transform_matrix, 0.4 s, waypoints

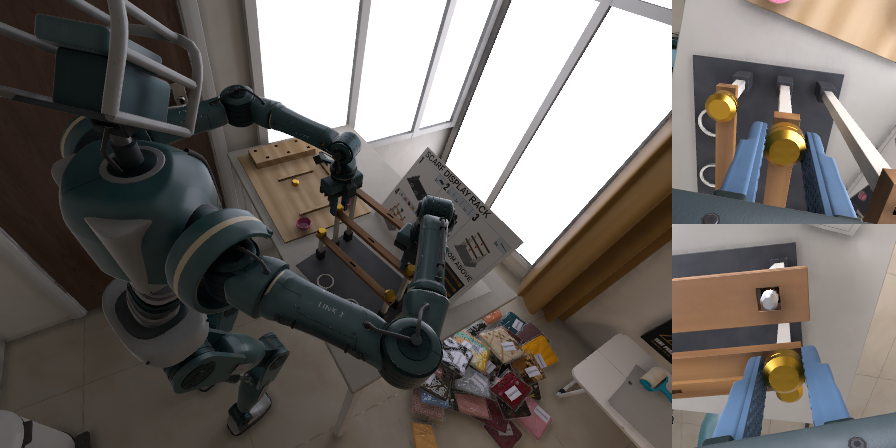R 419 -404 190, 0 0 -100, 4 -100 0, 28. L 445 -135 191, 0 0 -100, 98 -19 0, 28. Base. Camera -88 -546 869, 53 41 -74, 68 -73 8
right matrix: 0.999 0.038 -0.001 0.419 0.038 -0.999 -0.002 -0.404 -0.001 0.002 -1.000 0.190; gripper: 0.028
left matrix: 0.194 0.981 -0.004 0.445 0.981 -0.194 -0.003 -0.135 -0.004 -0.003 -1.000 0.191; gripper: 0.028
base: 0.000 0.000 0.000

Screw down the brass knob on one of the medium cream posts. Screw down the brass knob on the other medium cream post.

right matrix: 0.658 -0.753 -0.001 0.418 -0.753 -0.658 0.000 -0.403 -0.001 0.001 -1.000 0.190; gripper: 0.000
left matrix: 0.885 0.466 -0.004 0.445 0.466 -0.885 0.000 -0.135 -0.004 -0.001 -1.000 0.191; gripper: 0.000
